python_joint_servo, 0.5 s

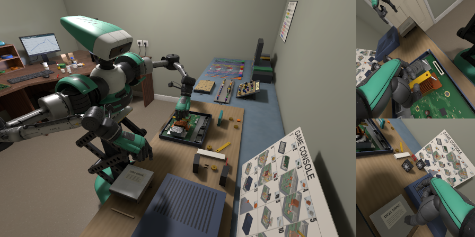R joints 98 105 -77 133 95 -61 5, 399 -323 164, 0 0 -100, 91 42 0, 51, tips 15 2 124, 15 92 125, 6 43 74, -10 40 66, -22 39 59. L joints 97 58 -92 117 108 -56 -39, 420 87 80, 1 0 -100, 0 100 0, 4, tips 18 -33 106, 19 -60 107, 6 -45 64, -10 -42 58, -21 -41 52. Torso joints 207. Base. Camera 698 -702 644, -29 78 -55, 94 34 -1
right.servo_j([1.713, 1.825, -1.346, 2.318, 1.660, -1.069, 0.083])
right.gripper.move(0.051)
right.move_thumb(0.015, 0.002, 0.124)
right.move_index(0.015, 0.092, 0.125)
right.move_middle(0.006, 0.043, 0.074)
right.move_ring(-0.010, 0.040, 0.066)
right.move_little(-0.022, 0.039, 0.059)
left.servo_j([1.694, 1.018, -1.597, 2.036, 1.894, -0.986, -0.672])
left.gripper.move(0.004)
left.move_thumb(0.018, -0.033, 0.106)
left.move_index(0.019, -0.060, 0.107)
left.move_middle(0.006, -0.045, 0.064)
left.move_ring(-0.010, -0.042, 0.058)
left.move_little(-0.021, -0.041, 0.052)
torso.move(0.207)
base.move(0.000, 0.000, 0.000)

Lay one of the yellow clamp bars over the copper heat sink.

right.move_little(-0.021, 0.039, 0.059)
left.servo_j([1.685, 1.020, -1.601, 2.044, 1.888, -0.979, -0.669])
left.gripper.move(0.000)
left.move_thumb(0.018, -0.036, 0.104)
left.move_index(0.019, -0.056, 0.106)
left.move_ring(-0.011, -0.042, 0.057)
